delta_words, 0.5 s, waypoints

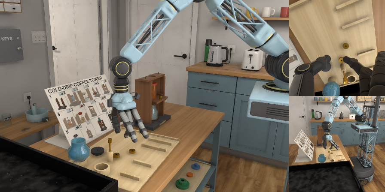R -90 452 1028, 1 100 -1, 66 -2 -75, 37, tips 0 -31 176, 30 122 160, 0 29 178, -30 124 157. Camera 1358, 0 28 96, 100 -1 0

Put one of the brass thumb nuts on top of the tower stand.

R left 18 down 52 near 52 ccw 22 open 1t500499500i500504496m500500500r500501500
